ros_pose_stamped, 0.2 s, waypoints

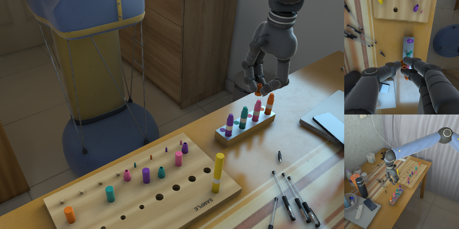R 899 119 196, -6 -2 -100, -100 -4 6, 0, tips 0 -11 177, 15 12 178, -15 8 178. Base. Camera 1369 -461 686, -65 42 -64, 54 84 0
pose: {position: {x: 0.8988, y: 0.1191, z: 0.1964}, orientation: {x: 0.721, y: -0.692, z: -0.015, w: 0.026}}
gripper: {position: 0.0000}
thumb: {thumb_x: 0.0000, thumb_y: -0.0115, thumb_z: 0.1765}
index: {index_x: 0.0152, index_y: 0.0123, index_z: 0.1783}
middle: {middle_x: -0.0152, middle_y: 0.0082, middle_z: 0.1781}
base: {forward: 0.0000, left: 0.0000, turn_left: 0.000}

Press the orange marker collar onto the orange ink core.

pose: {position: {x: 0.8821, y: 0.1702, z: 0.1862}, orientation: {x: 0.721, y: -0.692, z: -0.017, w: 0.024}}
thumb: {thumb_x: 0.0000, thumb_y: -0.0062, thumb_z: 0.1740}
index: {index_x: 0.0152, index_y: 0.0071, index_z: 0.1762}
middle: {middle_x: -0.0152, middle_y: 0.0052, middle_z: 0.1770}
